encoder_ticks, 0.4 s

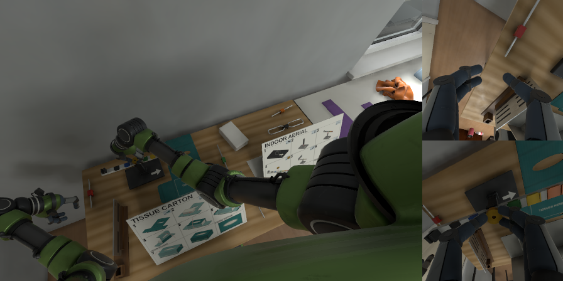R joints -35 26 72 26 -68 138, 547 165 933, 0 0 -100, -27 -96 0, 17, tips 0 -17 144, 12 17 146, -12 18 146. L joints 43 10 89 40 -110 81, 437 458 891, 0 0 -100, 38 -92 0, 36, tips 0 27 145, 12 -26 146, -12 -26 146. Torso joints 719. Base. Camera 97 -21 1708, 47 -18 -87, -36 -93 0
1646,2349,2871,2344,1279,3617,17,0,-17,144,12,17,146,-12,18,146,2533,2160,3065,2503,797,2965,36,0,27,145,12,-26,146,-12,-26,146,719,0,0,2048

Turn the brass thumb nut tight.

1629,2331,2900,2243,1331,3794,0,0,9,131,12,-6,135,-12,-7,135,2532,2160,3065,2503,797,2965,36,0,27,145,12,-26,146,-12,-26,146,719,0,0,2048
